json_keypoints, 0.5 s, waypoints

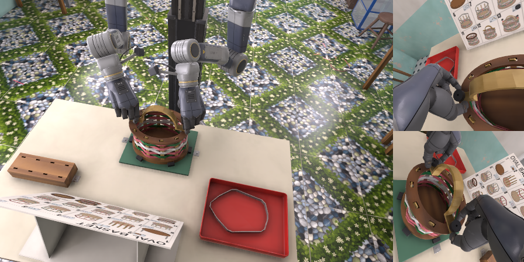R 415 -90 148, 0 0 -100, 73 68 0, 14, tips 14 26 124, 15 67 125, 7 43 71, -10 40 62, -21 39 56. L 418 92 148, 0 -1 -100, -92 -39 1, 14, tips 17 -27 124, 15 -68 125, 7 -43 70, -10 -40 61, -21 -39 55. Base. Camera 977 170 813, -63 -5 -77, -16 98 7
{"right": {"points": [415.3, -89.8, 268.4, 403.0, -101.4, 148.3, 427.9, -78.4, 148.4], "thumb": [14.1, 26.4, 124.1], "index": [15.3, 67.4, 125.4], "middle": [6.7, 43.4, 70.7], "ring": [-9.6, 40.0, 61.8], "little": [-21.2, 39.2, 56.3]}, "left": {"points": [418.6, 93.1, 267.8, 402.5, 85.5, 148.0, 433.6, 98.7, 147.7], "thumb": [16.6, -26.6, 123.9], "index": [15.4, -67.9, 125.0], "middle": [6.7, -42.9, 69.6], "ring": [-9.5, -40.3, 61.0], "little": [-21.2, -39.0, 55.2]}, "base": [0.0, 0.0, 0.000]}

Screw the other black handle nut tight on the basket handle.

{"right": {"points": [414.6, -89.5, 268.3, 406.0, -94.1, 148.3, 423.8, -85.0, 148.4], "thumb": [16.0, 37.7, 122.1], "index": [16.3, 56.8, 122.5], "middle": [6.0, 43.1, 70.8], "ring": [-9.6, 40.0, 62.5], "little": [-20.6, 39.9, 56.1]}, "left": {"points": [418.4, 93.4, 268.7, 407.7, 91.3, 148.8, 427.6, 93.8, 148.7], "thumb": [15.5, -37.9, 121.3], "index": [16.5, -56.9, 122.6], "middle": [6.5, -43.6, 67.9], "ring": [-9.5, -40.4, 60.1], "little": [-20.2, -40.4, 54.7]}, "base": [-0.2, -0.4, 0.000]}
